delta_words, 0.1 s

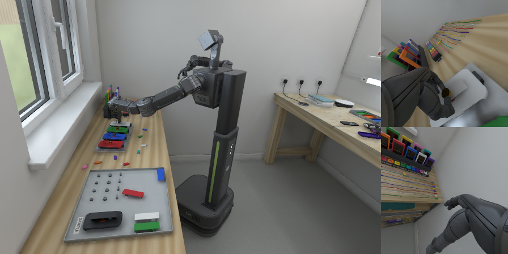R -29 443 1967, 0 100 0, -83 0 56, 81, tips 13 -11 103, 20 90 104, 5 89 105, -8 34 55, -18 33 50. L -456 681 1484, 1 100 -1, 15 -1 -99, 9, tips 15 -22 90, 15 -52 92, 5 -37 61, -8 -33 55, -18 -33 49. Base. Camera 1525, 3 42 91, 100 -8 0

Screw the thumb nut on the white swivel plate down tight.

R right 0 close 1t500500500m500500500r500500499l500500499 L right 0 close 9t500496499i501504498m500500498r500500498l501500498
